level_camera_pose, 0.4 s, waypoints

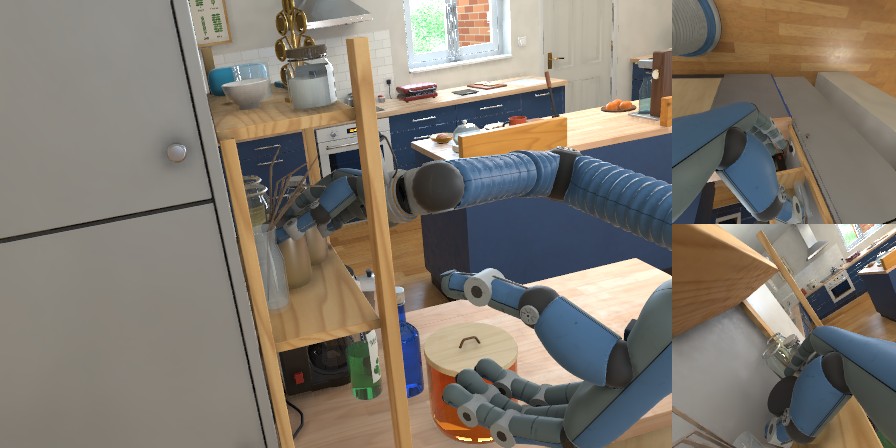R -140 357 1036, -93 37 1, 1 0 100, 61, tips 27 15 198, 27 134 200, 11 70 120, -19 64 107. L 90 332 519, -74 -5 67, 1 -100 -6, 104, tips 27 -10 198, 37 -140 200, 7 -140 200, -22 -142 194. Camera 480, -4 34 94, 99 13 0
R465589509407537501501500600061t500500500i500500500m500500500r500500500 L523583380426495567501400494104t500500500i500500500m500500500r500500500

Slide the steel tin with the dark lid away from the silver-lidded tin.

R465590510407538501501500600054t499508500i499500500 L522583380426495567500400494104i500501500
